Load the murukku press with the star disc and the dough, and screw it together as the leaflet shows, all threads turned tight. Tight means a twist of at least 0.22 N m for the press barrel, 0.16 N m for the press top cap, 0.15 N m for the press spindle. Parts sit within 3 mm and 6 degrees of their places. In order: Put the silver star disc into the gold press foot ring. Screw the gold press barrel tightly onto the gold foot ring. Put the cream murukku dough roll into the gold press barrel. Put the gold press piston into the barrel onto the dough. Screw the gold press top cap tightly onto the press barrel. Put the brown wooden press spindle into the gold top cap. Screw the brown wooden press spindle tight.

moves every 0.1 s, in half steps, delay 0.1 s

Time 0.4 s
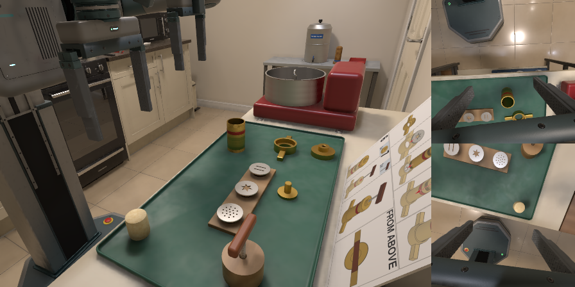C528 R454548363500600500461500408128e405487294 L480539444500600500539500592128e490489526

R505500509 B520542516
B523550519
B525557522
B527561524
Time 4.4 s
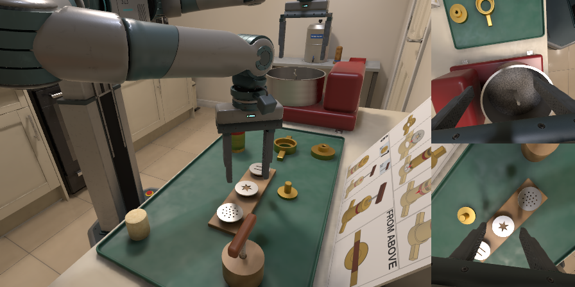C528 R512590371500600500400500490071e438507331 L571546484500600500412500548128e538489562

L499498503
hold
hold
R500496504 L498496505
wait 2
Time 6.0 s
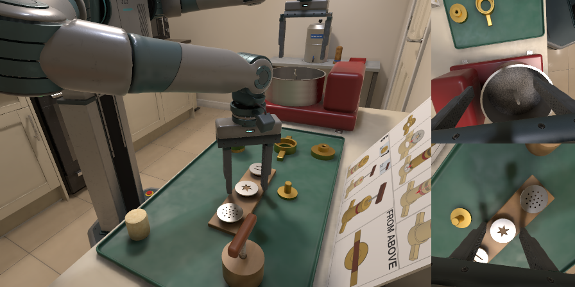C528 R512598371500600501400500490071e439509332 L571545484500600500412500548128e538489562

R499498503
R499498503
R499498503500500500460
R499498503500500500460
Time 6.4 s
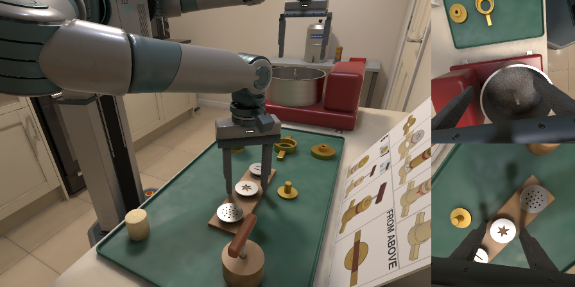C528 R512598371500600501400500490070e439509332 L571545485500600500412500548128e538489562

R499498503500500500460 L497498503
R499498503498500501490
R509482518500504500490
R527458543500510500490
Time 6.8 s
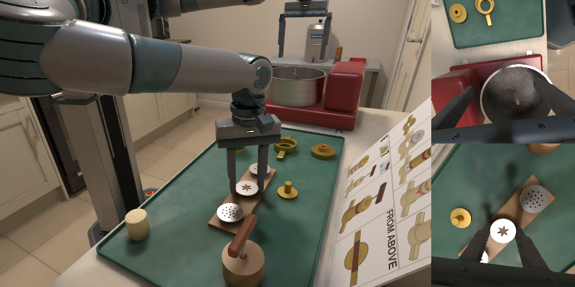C528 R512598371500600500400500490053e439509332 L571545485500600500412500548128e538489562

R552442581500518500500
R573450613498524501500
R588466636498528501500
R594482646500532500500e640508582
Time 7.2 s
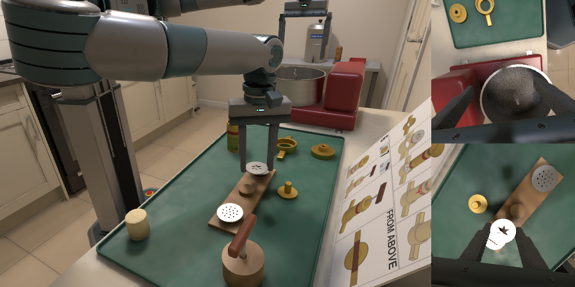C528 R521590385500600500400500501053e449508336 L571545485500600500412500548128e538489562

R597490647499532498500e638510593
R594500646499534498500e633510603
R593510642499532498500
R587522634501532497500
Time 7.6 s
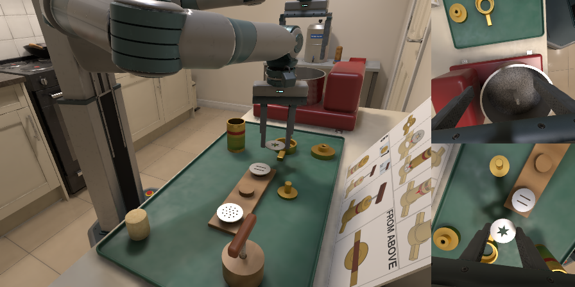C528 R537589409499600500402499520053e472510351 L571545485500600500412500548128e538489562

R568524607501526497500
R539518564
R514506527501508497500
R501500504
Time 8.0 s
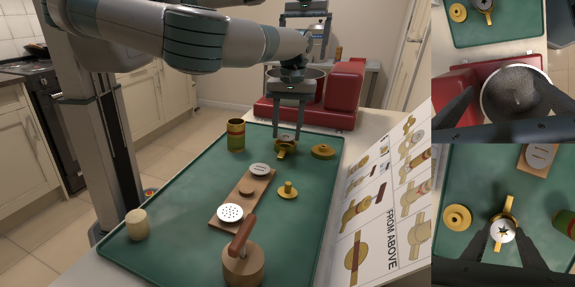C528 R548593426500600500406500533053e487513367 L571545485500600500412500548128e538489562

hold
hold
hold
hold
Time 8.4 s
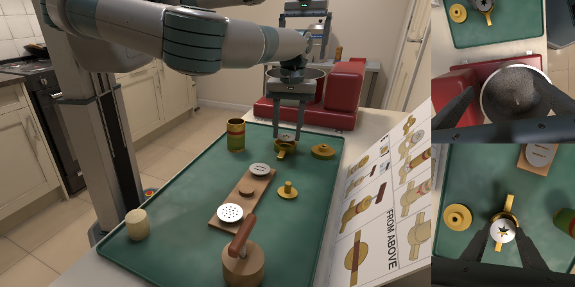C528 R548593426500600500406500534053e487514367 L571545485500600500412500548128e538489562

hold
R496498500
hold
hold
hold
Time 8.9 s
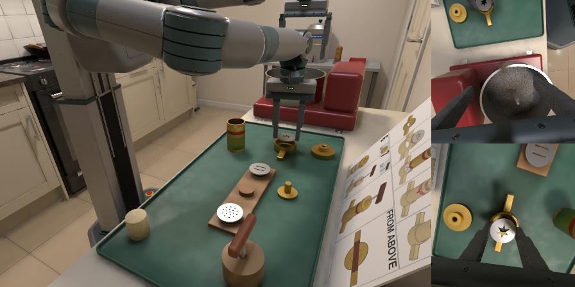C528 R548593426500600500406500534053e487514367 L571545485500600500412500548128e538489562

R497508497
R496516495498500501500
R496520495
R497514499
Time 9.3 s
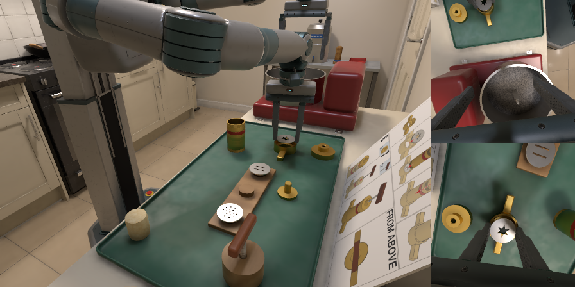C528 R548595425500600500406500534053e487514367 L571545485500600500412500548128e538489562

hold
R498500501
hold
hold
R498498501500500500533
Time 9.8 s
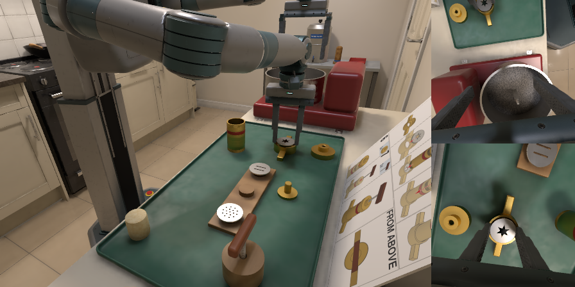C528 R548597425500600500406500534053e487515367 L571545485500600500412500548128e538489562

hold
hold
hold
hold
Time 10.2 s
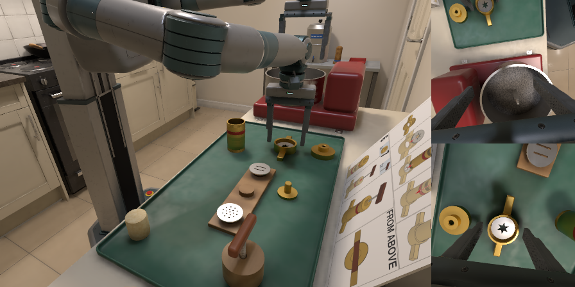C528 R548597425500600500406500534086e487515367 L571545485500600500412500548128e538489562

hold
R498518501
R498534501
R496534501
hold
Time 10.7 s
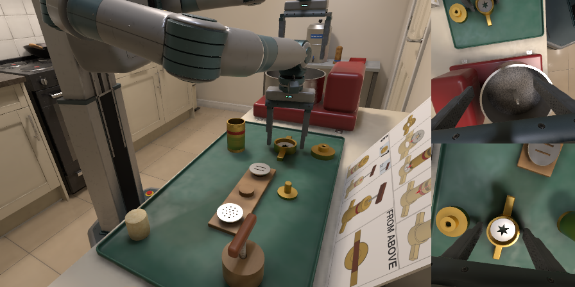C528 R548600425499600500406500534086e487517368 L571545485500600500412500548128e538489562

hold
hold
R498498501
hold
R498498501500500500460
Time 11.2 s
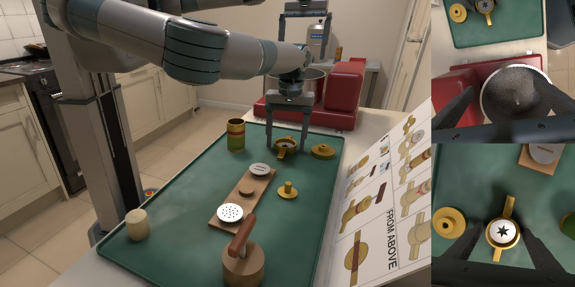C528 R548601425500600500406500534086e487518368 L571545485500600500412500548128e538489562

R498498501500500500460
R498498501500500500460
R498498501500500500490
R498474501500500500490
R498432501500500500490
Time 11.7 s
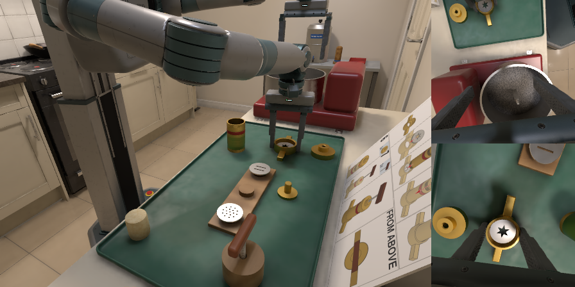C528 R548601425500600500406500534067e487518368 L571545485500600500412500548128e538489562

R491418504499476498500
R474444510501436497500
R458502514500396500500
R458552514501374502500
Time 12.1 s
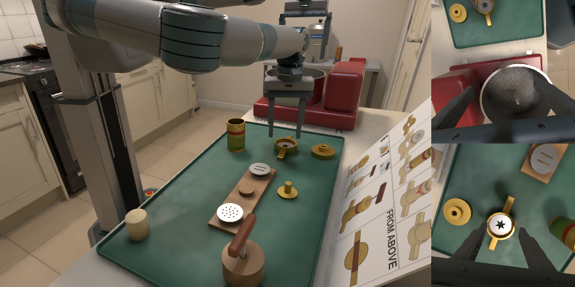C528 R545592426501600500401501514068e487513366 L571545485500600500412500548128e538489562

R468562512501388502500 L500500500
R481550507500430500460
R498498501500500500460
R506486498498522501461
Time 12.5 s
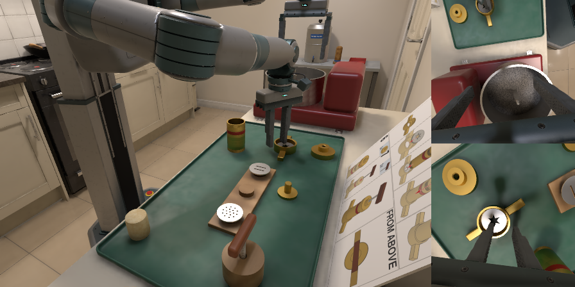C528 R541600427501600500409501459025e485515364 L571545484500600500412500548128e538489562

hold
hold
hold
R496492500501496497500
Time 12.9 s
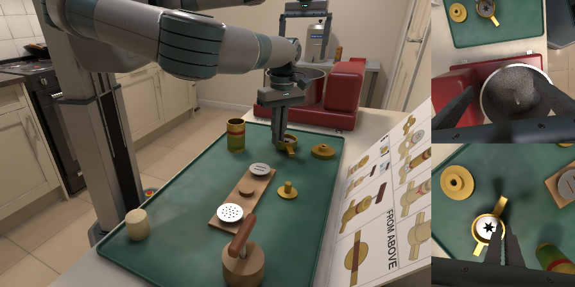C528 R542598427500600499405500469007e485515365 L571545485500600500412500548128e538489562

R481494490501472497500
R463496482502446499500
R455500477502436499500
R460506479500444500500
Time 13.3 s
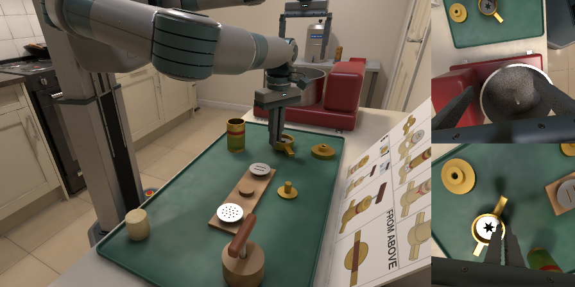C528 R539598425501600500412501452007e484515363 L571545485500600500412500548128e538489562

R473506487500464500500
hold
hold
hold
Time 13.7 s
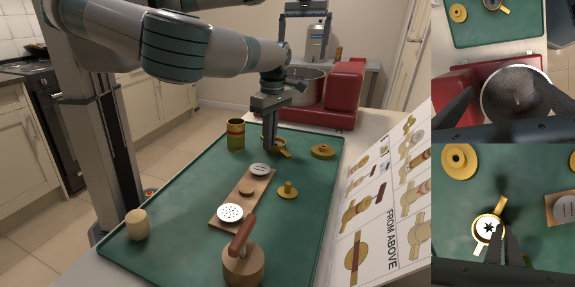C528 R535599423500600500424500435007e480515359 L571545485500600500412500548128e538489562

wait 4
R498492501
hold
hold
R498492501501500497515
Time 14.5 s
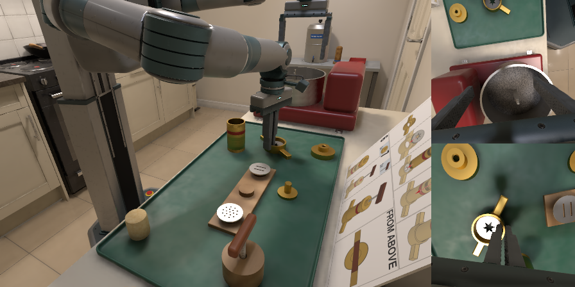C528 R535599422500600500424500435007e480515359 L571545485500600500412500548128e538489562

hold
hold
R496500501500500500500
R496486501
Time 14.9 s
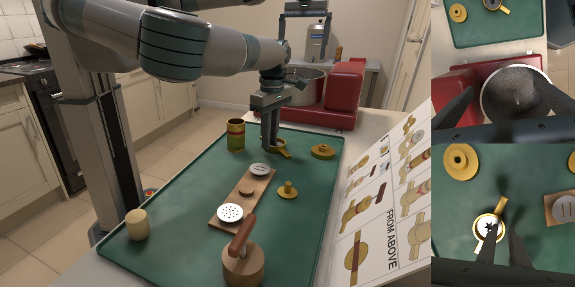C528 R535598422501600501424501435022e480514358 L571545485500600500412500548128e538489562

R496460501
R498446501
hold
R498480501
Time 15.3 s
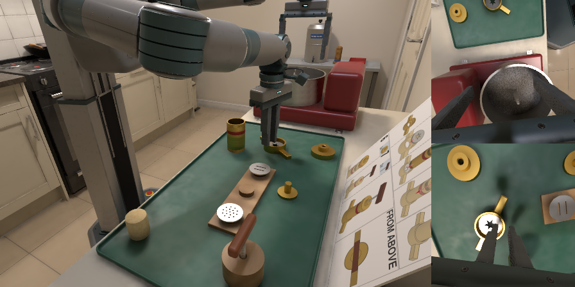C528 R535594422501600501424501435022e480512358 L571545485500600500412500548128e538489562

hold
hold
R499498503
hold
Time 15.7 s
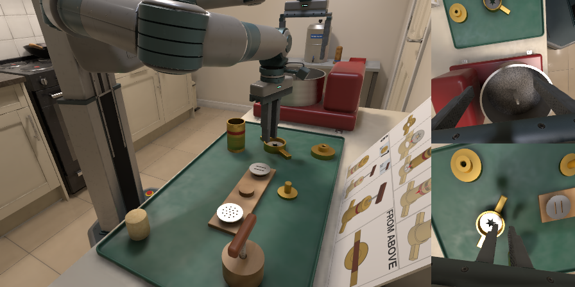C528 R535591422501600501424501435022e480511358 L571545485500600500412500548128e538489562

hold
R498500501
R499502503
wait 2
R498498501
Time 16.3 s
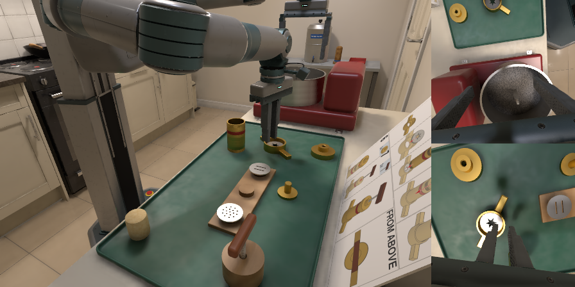C528 R535592423501600501424501435022e480511358 L571545485500600500412500548128e538489562

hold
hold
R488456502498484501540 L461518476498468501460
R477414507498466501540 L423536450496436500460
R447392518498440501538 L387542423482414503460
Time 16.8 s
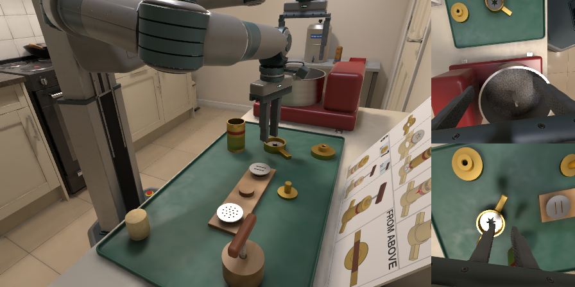C528 R534589423501600500427501432049e480510358 L569547483499600500408500540110e538489562

R414404526499420503500e486440480 L375532408467410504460
R387436534499406503500 L376532404447416501460
R378466538499402503500 L382542404435424497480
R401490531501424502500 L400568416431444494500
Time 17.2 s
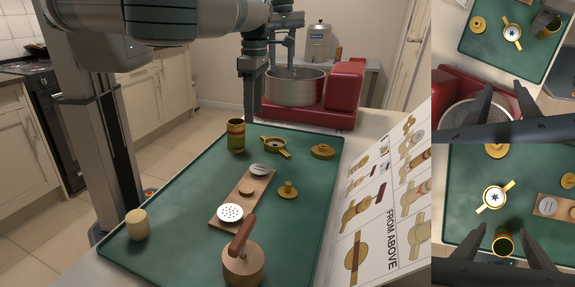C528 R520574427501600500465500406072e478500355 L549554468504598481401502490036e538496563

R441498520501456502500 L420592430436464490500
L438614444442480488500
L447624452448488486500
L458624462456492487500
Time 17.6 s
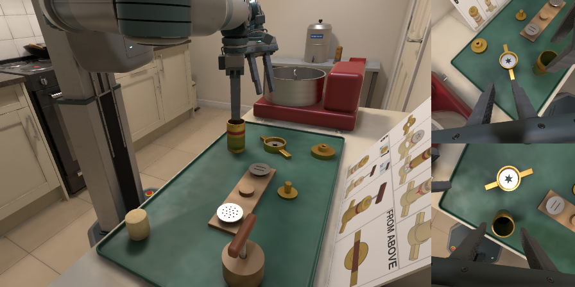C528 R510573430500600500490500400072e476500353 L536569456518585450405501467036e534516572

L469618473468496489500
L480590486480498493500e455594521
hold
L497518499
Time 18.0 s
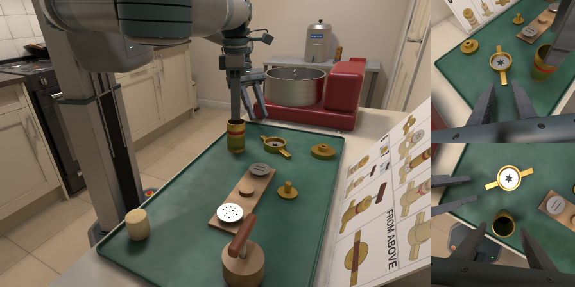C528 R510573430500600500490500400072e476500353 L531588451524574437406500465036e525540577

hold
hold
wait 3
L497498499
hold
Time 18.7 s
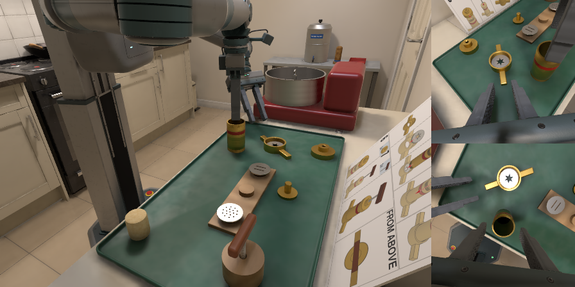C528 R510573430500600500490500400072e476500353 L531589451524573436406500465036e524542578

hold
hold
R497534499 L504522481500496500500
R497566499 L510544464500492500500
R497588497 L515562449
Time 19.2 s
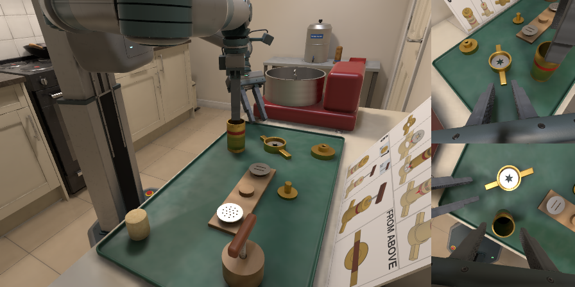C528 R510574430500600500490500400072e476501353 L532590450525573436407500464036e524543577

R497580499 L518558451
R498552501 L512538465e496520467
Le500508483
hold
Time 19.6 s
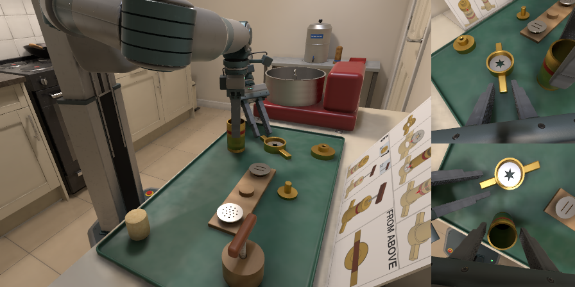C528 R510588430499600500490500400072e476509353 L534600442526574437408500461036e522550569

hold
hold
hold
R498498501500500500460 L498498501500498500464
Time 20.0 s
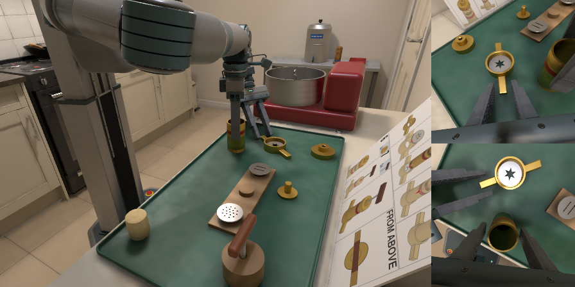C528 R510589430500600500490500400072e475510353 L535600442526573437408500461036e523550568

R498498501500500500460
R498498501500500500460
R498498501499500498490
R511480500499490498490
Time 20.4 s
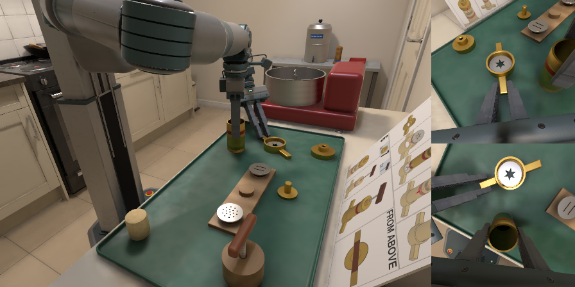C528 R510589430500600500490500400055e475510353 L535600442527573438408500461017e523550568

R536448499500474500490e517460511
R574426498500450500500
R609426495500424500500
R628454494499406498500
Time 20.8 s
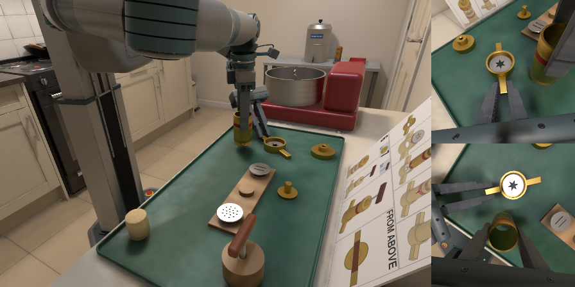C528 R518581429500600500508500400055e477505354 L535600442527573438408500460017e522550568

R635488494499398498500
R609508495499416496500
R565510497499448496500
hold
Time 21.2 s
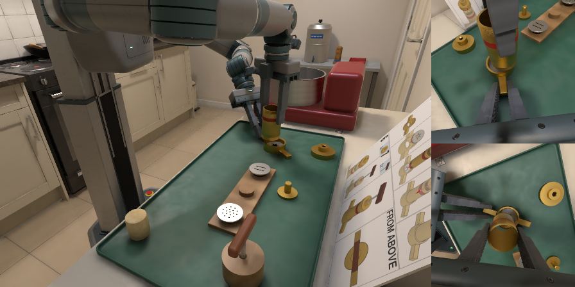C528 R539579428499600500558501418055e485501362 L535600442527573438408500461017e522550568

R504498499499492498500
hold
hold
hold
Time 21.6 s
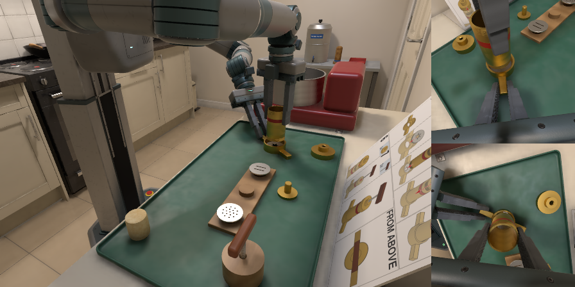C528 R540580428500600500563500422055e486502363 L535600442527573438408500461017e522550568

R496504500
R495510498
R495518498
R497520499
R498514501
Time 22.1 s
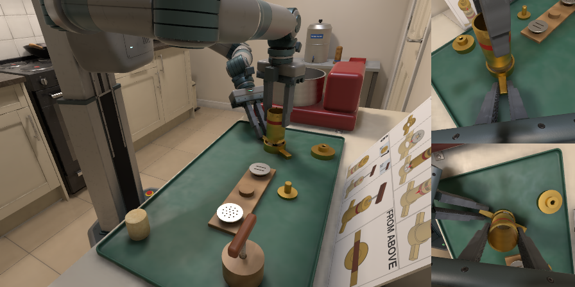C528 R540581428500600500563500422055e486503363 L535600442527573438408500461017e522550568

R498506501
hold
hold
hold
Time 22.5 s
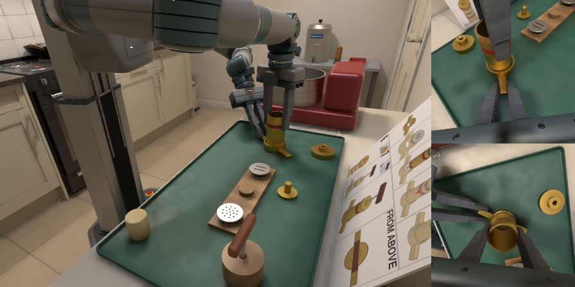C528 R540584428500600500563500422055e486504363 L535600442527573438408500461017e522550568

hold
R498500501
R498504501500508500500
R498504501500548500500
R498500501500592500500
R498500501500626500500e501508502
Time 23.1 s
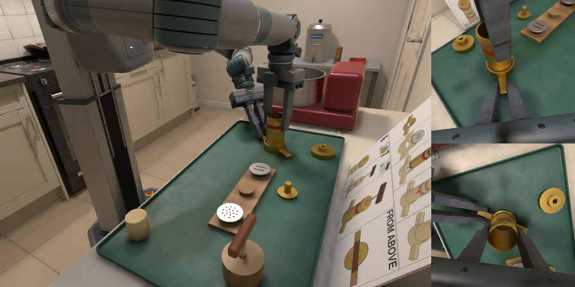C528 R540584427500600500557500418055e486505363 L535600442527573437408500461017e522550568

R498500501500640500500
R498500501500644500500
R498500501500644500500
R498500501500644500500
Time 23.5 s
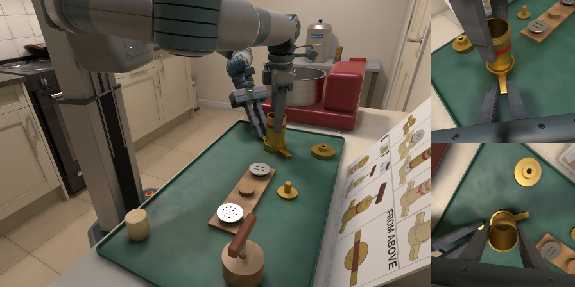C528 R540584427500600500484500401055e486506363 L535600442527573438408500461017e522550568

R498500501500644500500e501508502
R498500501500646500500
R498500501500646500500
R498500501500644500500
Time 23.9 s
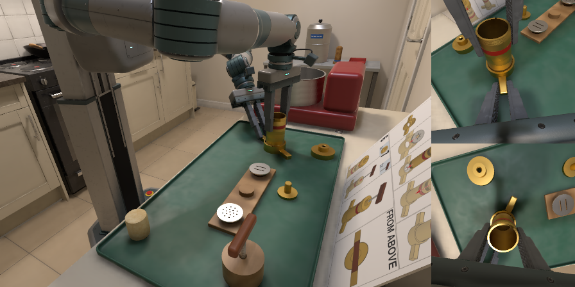C528 R540584427500600500416500446055e485507363 L535600442527573438408500461017e522550568

R498500501500644500500
R498500501500644500500
R498500501500644500500
R498500501500644500500e501512504
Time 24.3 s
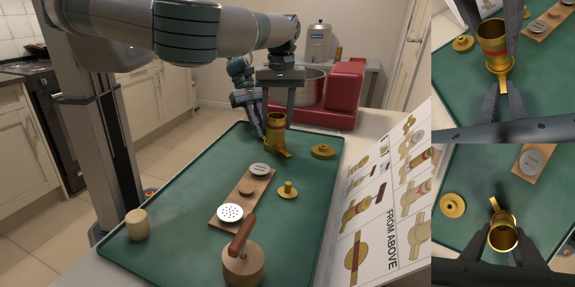C528 R540585427500600500404500527055e485510363 L535600442527573438408500461017e522550568

R498500501500644500500
R498500501500644500500
R498500501500644500500
R498500501500646500500
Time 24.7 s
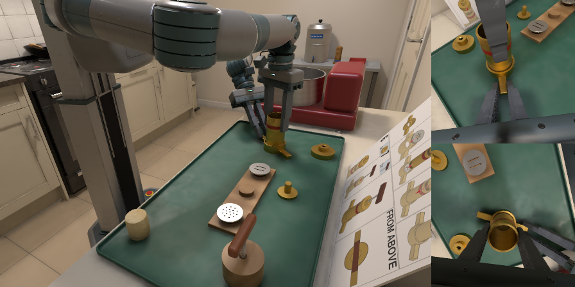C528 R540585427500600500456500590055e485512363 L535600442527573438408500461017e523550568

R498500501500646500500
R498500501500644500500e500518504
R499500503500644500500
R499500503500644500500
